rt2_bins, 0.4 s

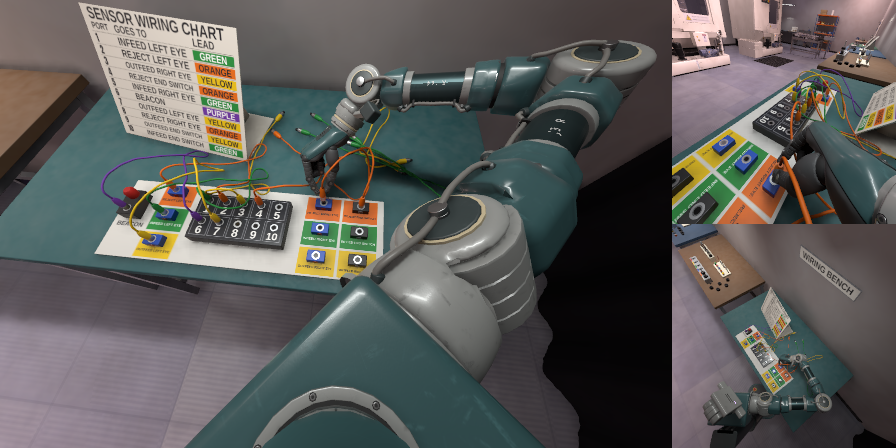R 343 -238 77, -38 34 -86, 59 80 5, 0, tips 15 36 124, 17 57 126, 6 45 62, -10 44 56, -22 42 51. Base. Head -44 64. Camera 97 -49 520, 32 -30 -90, -70 -72 0

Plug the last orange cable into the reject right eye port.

0 128 128 124 126 125 128 255 128 128 128 128 128 128 128 128 128 128 128 128 128 128 128 128 128 128 128 128
